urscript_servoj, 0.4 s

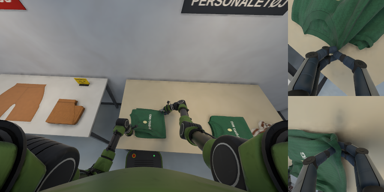R joints 15 20 41 58 -85 58, 517 -193 831, 2 33 -94, -4 -94 -33, 0, tips 0 -8 142, 12 9 145, -12 9 145. L joints -15 -17 96 19 -91 32, 348 123 853, 36 -3 -93, -86 -39 -32, 0, tips 0 2 140, 12 -6 144, -12 -1 143. Torso joints 817. Base. Head 0 57. Camera 103 0 1809, 54 0 -84, 0 -100 0
servoj([0.2567, 0.3487, 0.7083, 1.0081, -1.4774, 1.0178]) # right
rq_move(255) # right
set_thumb([0.000, -0.008, 0.142]) # right
set_index([0.012, 0.009, 0.145]) # right
set_middle([-0.012, 0.009, 0.145]) # right
servoj([-0.2534, -0.2960, 1.6668, 0.3400, -1.5814, 0.5608]) # left
rq_move(255) # left
set_thumb([0.000, 0.002, 0.140]) # left
set_index([0.012, -0.006, 0.144]) # left
set_middle([-0.012, -0.001, 0.143]) # left
set_torso([0.817])
set_base([0.000, 0.000, 0.0000])
set_head([0.0013, 1.0018])

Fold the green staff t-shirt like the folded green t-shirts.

set_thumb([0.000, 0.014, 0.129]) # right
set_index([0.012, -0.009, 0.136]) # right
set_middle([-0.012, -0.009, 0.136]) # right
servoj([-0.2985, -0.2585, 1.7908, 0.3321, -1.7414, 0.6301]) # left
set_thumb([0.000, -0.016, 0.128]) # left
set_index([0.012, 0.014, 0.134]) # left
set_middle([-0.012, 0.013, 0.135]) # left
set_head([-0.0012, 1.0033])
